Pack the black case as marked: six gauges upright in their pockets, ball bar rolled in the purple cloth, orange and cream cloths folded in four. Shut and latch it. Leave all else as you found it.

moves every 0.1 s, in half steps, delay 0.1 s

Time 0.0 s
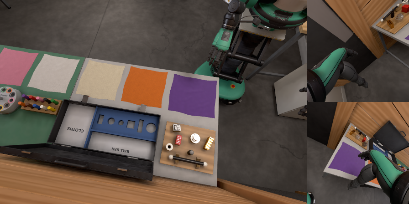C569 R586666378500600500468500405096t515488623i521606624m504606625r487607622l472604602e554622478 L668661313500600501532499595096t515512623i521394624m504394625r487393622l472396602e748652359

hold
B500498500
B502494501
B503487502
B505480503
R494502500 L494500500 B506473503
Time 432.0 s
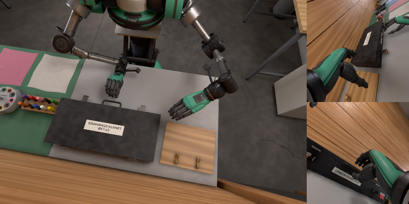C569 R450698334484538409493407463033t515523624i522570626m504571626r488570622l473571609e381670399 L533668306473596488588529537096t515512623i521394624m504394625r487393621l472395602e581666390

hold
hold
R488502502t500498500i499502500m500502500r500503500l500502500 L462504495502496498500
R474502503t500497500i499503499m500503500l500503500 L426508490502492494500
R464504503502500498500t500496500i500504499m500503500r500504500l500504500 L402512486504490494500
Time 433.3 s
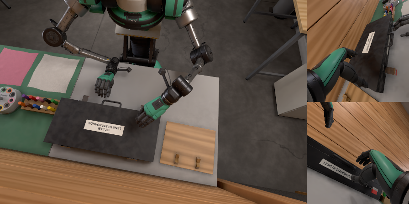C569 R434700336484540410493408461051t515514624i521580625m504580625r488581621l472583610e369664407 L491673301485598491584517552096t515512623i521394624m504394625r487393621l472395602e560667375

R466502501502500500500t500498500i500502500m500502500r500502500l500502500 L406510486502490494500
R466502501502500500500t500495500i500505500m500504500r500505500l500503500 L406512488502490494500
R466502503502500500500t500498500i500502500m500502500r500502500 L404510488502490494500
R466502503t500495500i500505500m500505500r500505500l500504499 L404512488504490494500
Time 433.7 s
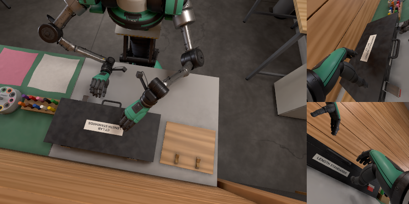C569 R427700336484541410493409459060t515509624i521585625m504584625r488585621l472587610e365661411 L472676298490599494581512558096t515512623i521394624m504394625r487393621l472395602e546665369

R466504503502500500500t500498500i500501500m500502500r500502500l500502499e482482516 L406512486502490494500
R466504503502500498500t500495500i500505500m500505500r500505500l500504499 L408514486502492494500
R466502503t500498500i500501500m500501500r500502500l501501500 L414514488502492494500
R466502503502500500500t500495500i500505500m500505500r500505500l501504499 L430520492502492496500
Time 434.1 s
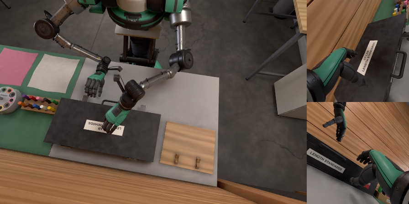C569 R420701337485542411492409458068t515505624i521589625m504589625r488589621l472591608e361658415 L453679296495600496577506563096t515512623i521394624m504394625r487393621l472395602e530661366

R466502503t500498500i500501500m500502500r500501500l500501500 L444524495502492498500
R466502503502500500500t500495500i500505500m500505500r500505500l500505498 L452528495502492498500
R466502501t500498500i500502500m500501500r500501500l500502499 L452528495502492498500
R466504503502500500500t500495500i500506500m500505500r500506500l500505498 L452530495502494498500
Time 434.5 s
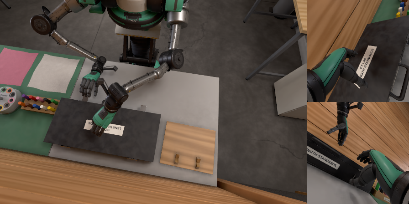C569 R413702338485543411492410457077t515501624i521592625m504593625r488593621l472594607e358656420 L442684295497600498574503567096t515512623i521394624m504394625r487393621l472395602e520659366

R466504503502500500500t500498500i500502500m500502500r500502500l500501500 L450530495502494498500e458478501
R466502503504500500500t500495500i500505500m500506500r500505500l500504498 L450528495502494498500e458468499
R468502501 L456524495500492498500e458468499
R480500502r500503500 L472516497500496498500e470480503
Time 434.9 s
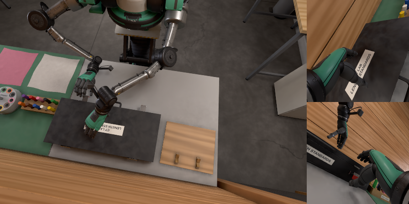C569 R407702338485545412492411456086t515496624i521598625m504598625r487598622l473598606e355653425 L432690294499600500571500570096t515512623i521394624m504394625r487393621l472395602e511653366

R492500502
hold
hold
hold
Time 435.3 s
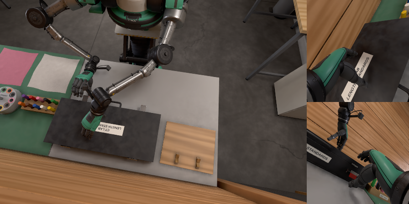C569 R405703338485545412492411455090t515495624i521599625m504599625r487600622l472599605e355652425 L429691294500600500570500571096t515512623i521394624m504394625r487393621l472395602e509652366

L500504500
L500514500
L500520500
L500518500
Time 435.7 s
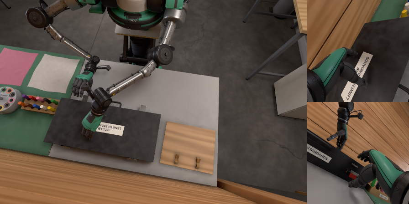C569 R405703338485545412492411455090t515495624i521599625m504599625r487600622l472599605e355652425 L429693294500600500570500571096t515512623i521394624m504394625r487393621l472395602e509653367

L500514500
L500514502
L502518502
L502520500
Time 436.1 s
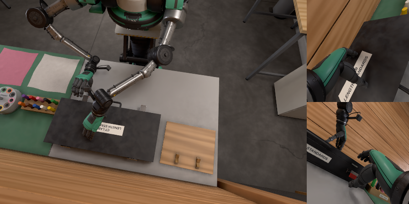C569 R405702339485545412492411455090t515495624i521599625m504599625r487600622l472599605e355652425 L429695294499600499570501571096t515512623i521394624m503394624r487393621l472395602e510654367

L502522500m501500501
L502524500
L502524500m501499502
L502526500t501499501
hold
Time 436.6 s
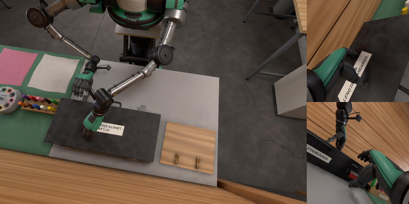C569 R405702339485545412492411456090t515495624i521599625m504599625r487600622l472599605e355652425 L429695294498600497570503571096t514513623i521394624m503394625r487393621l472395602e510655367

L502528500
hold
Lt502498501
Lm502498501
hold
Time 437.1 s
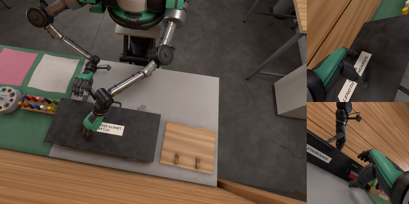C569 R405702339485545412492411456090t515495624i521599625m504599625r487600622l472599605e355652425 L429695294498600497570503571096t515513623i521394624m504395625r487393621l472395602e510655367

Lm502497501
hold
R496502492 Lt502497501
R494504486
R492504484
R492504484
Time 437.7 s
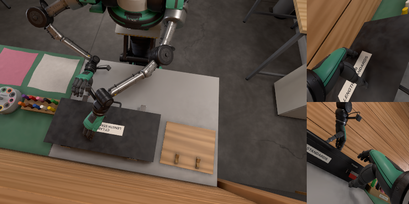C569 R405702338485545412492411456090t515495624i521599625m504599625r487600622l472599605e355652425 L429695294498600497570503571096t515513623i521394624m504394625r487393621l472395602e510655367

R494504484 Lm501497501
R496504484 Lt502496501
R496502484 Lm501496501
R496502484
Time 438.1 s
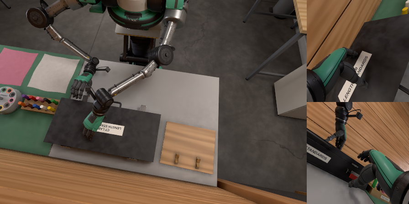C569 R404703335485545412492411456090t515495624i521599625m504599625r487600622l472599605e355653424 L429695294498600497570503571096t515513622i521394624m504392625r487393621l472395602e510655367

R496502484 Lm501499501
R496500488 Lm501501501
R498494494 Lt502495502
R498492500 Lm501503501
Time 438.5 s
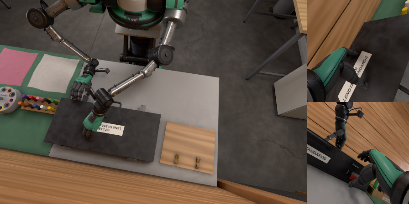C569 R403702333485545412492411456090t515495624i521599625m504599625r487600622l472599605e356652424 L429695294499600497570503571096t515514622i521394624m504390625r487393621l472395602e510655367

R498490502e498492500 Lt502494502
R498490502498500500500 L502528500m500504501
R500490500496500500500 Lm500505501
R500492500
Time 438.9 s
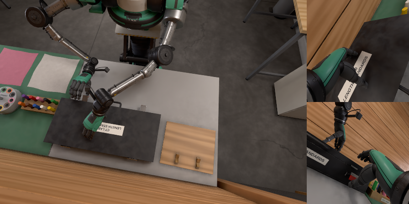C569 R403700334485544412492410457090t515494624i521599625m504599625r487600622l472599605e355651424 L429695294499600498570503571096t515513623i521394624m504390625r487393621l472395602e510655367

R500492500498500500500 Lt503493502m500506502
R498490500498500500500 Lm501507502
R498490498496500500500 Lt503492502
R498490496 Lm501508502
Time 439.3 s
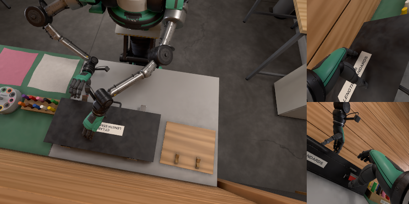C569 R404698335485542411492409458090t515494624i521599625m504599625r487600622l472599605e355651425 L429695294499600498570502571096t515514622i521394624m504390624r487393621l472395602e509654367

R498490496498500500500t500500501 Lt503491502m500509502
R498490496498500500500 Lt503490503
R498490496496500500500 Lm500510502
R500490494t500502500 Lt503491503
